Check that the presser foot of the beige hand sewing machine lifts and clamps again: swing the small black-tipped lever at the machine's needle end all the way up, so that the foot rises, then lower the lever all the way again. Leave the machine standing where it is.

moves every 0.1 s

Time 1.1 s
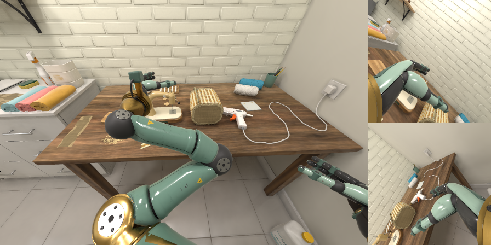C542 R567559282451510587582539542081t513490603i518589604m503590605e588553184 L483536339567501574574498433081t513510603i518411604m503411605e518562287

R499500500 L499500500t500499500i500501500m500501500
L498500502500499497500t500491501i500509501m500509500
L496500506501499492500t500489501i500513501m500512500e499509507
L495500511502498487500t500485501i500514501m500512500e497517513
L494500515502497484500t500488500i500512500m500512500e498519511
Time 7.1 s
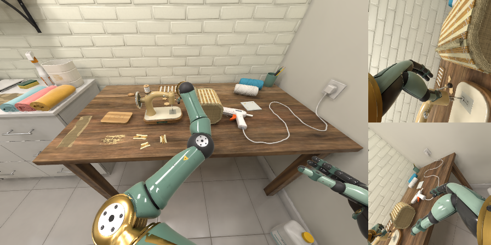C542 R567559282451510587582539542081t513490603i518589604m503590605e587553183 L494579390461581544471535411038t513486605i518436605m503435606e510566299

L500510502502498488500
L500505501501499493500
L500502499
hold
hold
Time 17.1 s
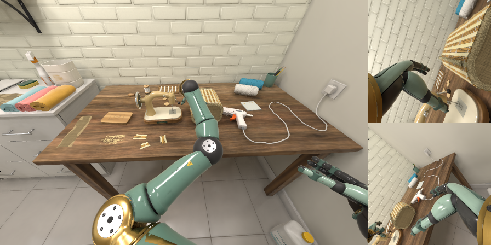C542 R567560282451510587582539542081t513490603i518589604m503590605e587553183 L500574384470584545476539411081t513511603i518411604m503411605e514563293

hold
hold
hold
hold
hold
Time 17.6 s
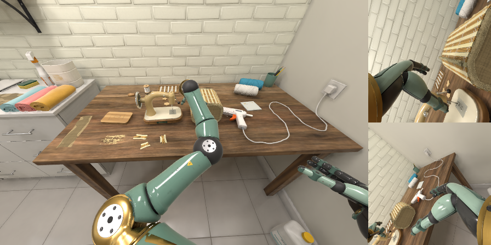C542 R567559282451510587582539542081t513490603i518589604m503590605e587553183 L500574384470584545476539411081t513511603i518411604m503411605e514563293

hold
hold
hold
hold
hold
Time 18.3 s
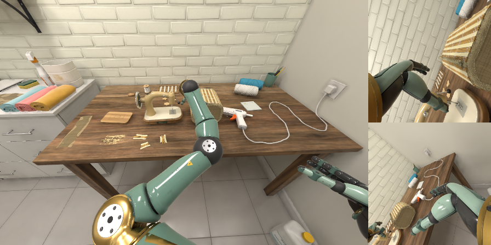C542 R567559282451510587582539542081t513490603i518589604m503590605e587553183 L500574384470584545476539411081t513511603i518411604m503411605e514563293

done
